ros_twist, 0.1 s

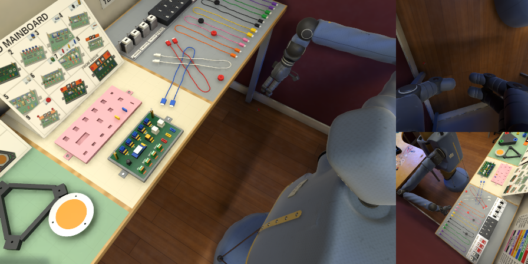R 445 -642 475, 13 22 -97, 12 96 23, 25, tips 0 -24 159, 15 23 160, -15 23 160. Base. Camera 233 352 1618, 27 -44 -85, -83 -56 3

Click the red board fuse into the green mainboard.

twist: {linear: {x: 0.035, y: -0.107, z: -0.210}, angular: {x: -0.24, y: 0.25, z: -0.72}}
gripper: {position: 0.024}
thumb: {thumb_x: 0.000, thumb_y: 0.000, thumb_z: 0.000}
index: {index_x: 0.000, index_y: 0.000, index_z: 0.000}
middle: {middle_x: 0.000, middle_y: 0.000, middle_z: 0.000}
cmd_vel: {linear: {x: 0.000, y: 0.000}, angular: {z: 0.00}}
